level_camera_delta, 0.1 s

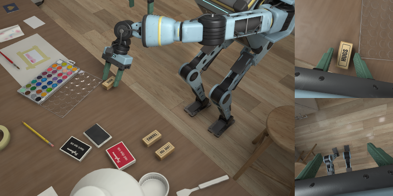R -27 633 1088, 0 100 0, -65 0 76, 110. L -144 793 829, -31 87 -38, -78 -1 63, 50. Camera 820, 0 73 68, 100 0 0

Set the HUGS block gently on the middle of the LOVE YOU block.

R500500500 L499501500500500500500
